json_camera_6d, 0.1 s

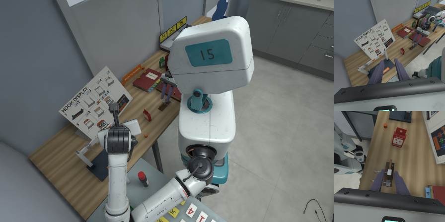R -13 -86 1260, -25 86 45, -80 -45 39, 36. L -184 57 717, -22 -9 97, 93 -32 19, 38. Base. Camera 1012, -5 -61 -79
{"right": {"position": [-0.013, -0.086, 1.260], "rotation": [-0.539, 0.263, -0.800, -0.803, -0.447, 0.394], "gripper": 0.036}, "left": {"position": [-0.184, 0.057, 0.717], "rotation": [-0.291, -0.944, -0.153, 0.930, -0.317, 0.186], "gripper": 0.038}, "base": [0.000, 0.000, 0.000]}

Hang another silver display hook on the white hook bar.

{"right": {"position": [-0.016, -0.075, 1.268], "rotation": [-0.545, 0.264, -0.796, -0.803, -0.440, 0.403], "gripper": 0.036}, "left": {"position": [-0.183, 0.056, 0.717], "rotation": [-0.291, -0.944, -0.153, 0.930, -0.317, 0.186], "gripper": 0.038}, "base": [0.000, 0.000, 0.000]}
